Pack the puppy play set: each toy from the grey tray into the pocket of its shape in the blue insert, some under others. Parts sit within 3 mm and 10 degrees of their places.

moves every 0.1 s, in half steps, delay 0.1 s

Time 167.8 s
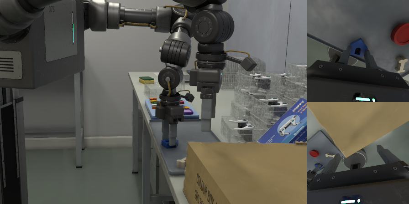C512 R534563481500600500479500402110e484477449 L515606578499600500541500409041e528509630

L499472503e501476502
Re501500502 L500462507e499470510
L502460522500502500500
L506466543
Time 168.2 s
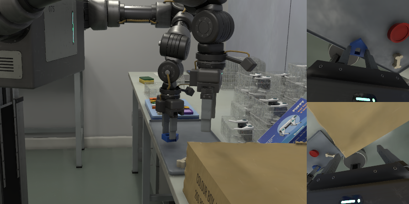C512 R534563481500600500479500402110e484477449 L515600580500600500541500409041e528503633

L509476575500504500500
L513488603500508500500
L515496625500510500500
L517498639500510500500e447494637
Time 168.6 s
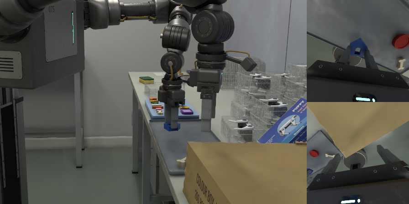C512 R534563481500600500479500402110e484477449 L518596595500600500537500407041e525500646

L518500645500510500500e434492639
L519500646500510500500e422496635
L518500647502510499500e416496622
L518500647502510499500e410502612
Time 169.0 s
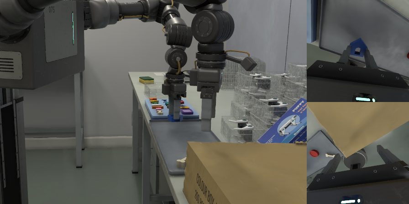C512 R534563481500600500479500402110e484477449 L522596629500600499530500405041e508499681

L519500646502510499500e407508599
L519500646500510500500e407510585
L520498648500512500500e413506569
L519498646502512499500
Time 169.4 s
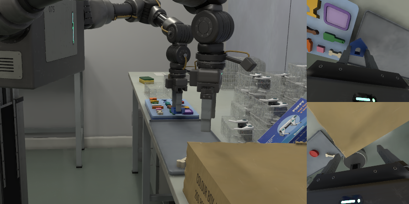C512 R534563481500600500479500402110e484477449 L526596659499600499523499403041e489500699

L518500645502510499500
L518500640502510499500
L517502629502510499500
L515506609503508501500
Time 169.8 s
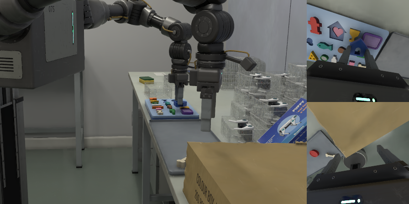C512 R534563481500600500479500402110e484477449 L529596687500600499516499401041e477503706

L511510578503506501500
L509512548
L506512525
L504512510502502499500
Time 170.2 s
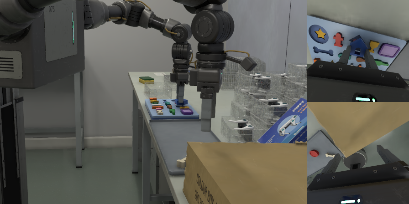C512 R534563481500600500479500402110e484477449 L531599699499600500513500401041e476504706

L501510502
L500506500
hold
hold
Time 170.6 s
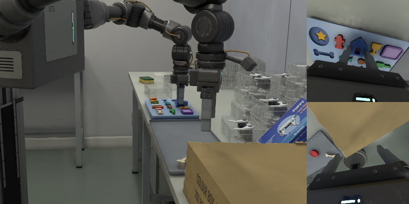C512 R534563481500600500479500402110e484477449 L531600700500600500512500401041e477504706

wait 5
L500502500
L502504499
L500506500500502500500
L500506500
L500508500
